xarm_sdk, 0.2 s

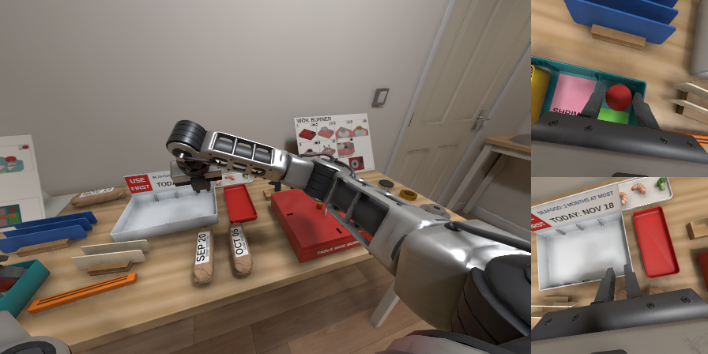R 581 -132 1010, 53 -14 -84, -26 -97 0, 18. L 617 303 906, 49 -14 -86, -27 -96 0, 49. Base. Camera 116 -49 1291, 73 -47 -49, -54 -84 0
right.set_servo_cartesian([581.0, -132.0, 1009.6, -179.9, -33.1, -14.9])
right.set_gripper_position(136)
left.set_servo_cartesian([616.5, 302.6, 906.4, -180.0, -30.3, -15.5])
left.set_gripper_position(377)
base.move(0.0, 0.0, 0.0)

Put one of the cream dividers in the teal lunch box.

right.set_servo_cartesian([581.2, -129.8, 1008.6, -179.9, -33.1, -14.4])
left.set_servo_cartesian([616.5, 302.6, 908.4, -180.0, -30.3, -15.5])
base.move(0.0, -0.1, 0.0)
